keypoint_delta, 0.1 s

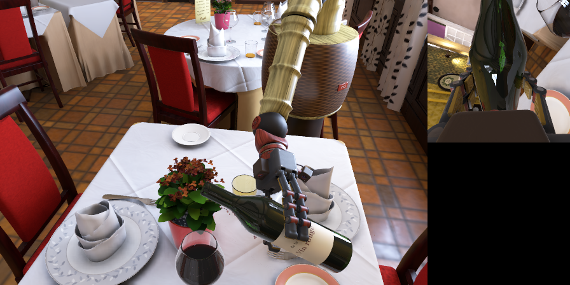R 126 491 386, -2 25 -97, -42 88 23, 69. Camera 712, 0 58 82, 100 1 0

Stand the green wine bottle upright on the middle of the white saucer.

R497464541478515500480493503
